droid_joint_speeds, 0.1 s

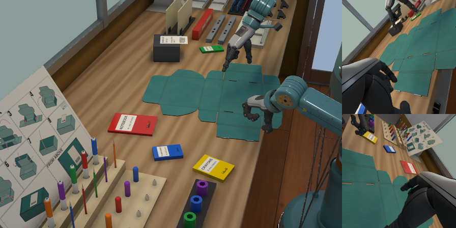R joints 78 27 -83 105 53 -62 38, 482 -5 129, 0 0 -100, 72 69 0, 72, tips 15 -12 123, 15 105 124, 6 43 75. L joints 2 50 1 119 70 -67 -22, 405 288 78, 4 -10 -99, -73 68 -10, 29, tips 16 -16 108, 16 -77 108, 6 -44 74. Torso joints 350. Base. Camera 471 1474 879, 14 -82 -55, -99 -17 1

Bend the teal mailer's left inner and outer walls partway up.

[-0.07, 0.09, -0.12, -0.18, 0.46, 0.45, -1.02, 0.26, 0.000, 0.000, 0.000, 0.000, 0.000, 0.000, 0.000, 0.000, 0.000, 0.44, -0.13, -0.32, -0.55, 0.51, -0.18, -0.94, 0.69, 0.000, 0.000, 0.000, 0.000, 0.000, 0.000, 0.000, 0.000, 0.000, -0.006, 0.000, 0.000, 0.00]
